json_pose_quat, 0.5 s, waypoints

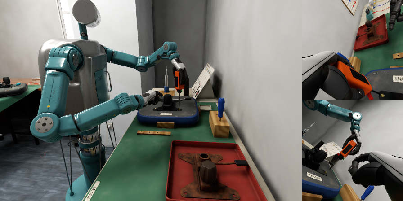R 457 -174 187, 45 49 -74, 50 55 67, 0, tips 33 78 94, 29 110 121, 5 40 64. L 587 35 258, 1 1 -100, -54 84 0, 36, tips 15 -21 124, 21 -72 126, 4 -73 125. Base. Camera 478 -994 492, -6 95 -32, 100 5 -5
{"right": {"position": [0.457, -0.174, 0.187], "rotation": [0.131, 0.339, 0.870, 0.334], "gripper": 0.000, "thumb": [0.033, 0.078, 0.094], "index": [0.029, 0.110, 0.121], "middle": [0.005, 0.040, 0.064]}, "left": {"position": [0.587, 0.035, 0.258], "rotation": [0.008, -0.283, 0.959, 0.004], "gripper": 0.036, "thumb": [0.015, -0.021, 0.124], "index": [0.021, -0.072, 0.126], "middle": [0.004, -0.073, 0.125]}, "base": [0.000, 0.000, 0.000]}

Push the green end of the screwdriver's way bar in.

{"left": {"position": [0.585, 0.036, 0.248], "rotation": [0.007, -0.283, 0.959, 0.008], "gripper": 0.021, "thumb": [0.019, -0.052, 0.114], "index": [0.019, -0.048, 0.118], "middle": [0.004, -0.066, 0.124]}}
